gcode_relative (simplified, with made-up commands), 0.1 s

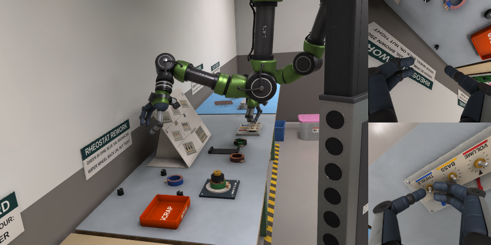R 526 -215 35, -1 0 -100, -17 99 0, 12, tips 0 -15 129, 12 14 131, -12 14 130. L 345 557 229, 31 39 -87, -94 24 -23, 56, tips 0 37 134, 12 -36 136, -12 -36 136. Base. Camera -673 1132 572, 78 -56 -28, -61 -79 -9

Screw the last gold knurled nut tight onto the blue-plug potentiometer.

T1 G91 G1 X0.9 Y0.9 Z-0.2 A0.0 B0.2 C12.5 S12.3
T2 G91 G1 X0.0 Y0.0 Z0.0 A0.0 B0.0 C0.0 S55.1
